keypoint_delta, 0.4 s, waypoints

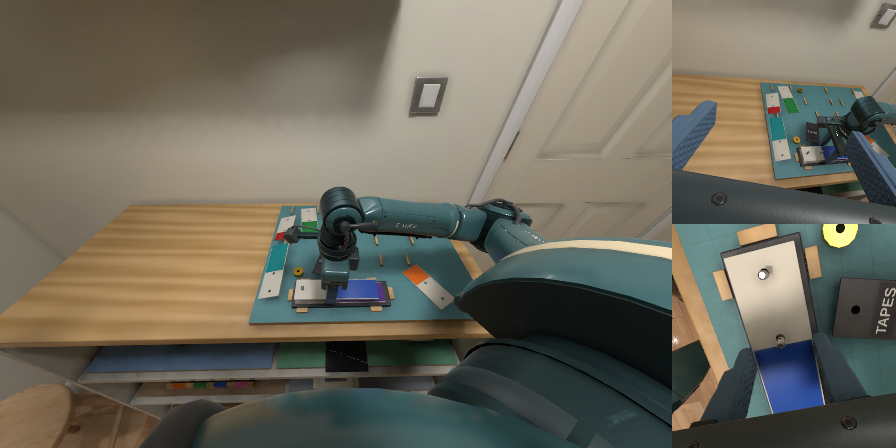R -11 421 289, -9 100 1, -2 -1 100, 49. L -276 46 117, 25 41 88, 97 -3 -26, 110. Base. Head -31 40. Camera 468, 0 64 77, 100 0 0

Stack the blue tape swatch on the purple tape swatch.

R500510500500499513500499486 L500500500 B500500500 E501500
